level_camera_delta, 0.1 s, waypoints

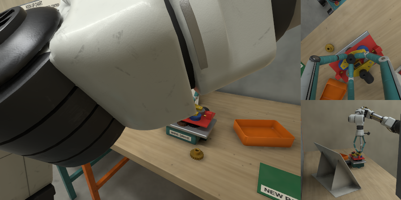R 102 253 480, 0 100 0, 22 0 98, 22, tips 0 -18 199, 16 8 199, -14 9 199. Base. Camera 1205, -2 42 90, 100 5 0

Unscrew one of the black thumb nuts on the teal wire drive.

R500499500500486500501t500499500i501500500m499501500
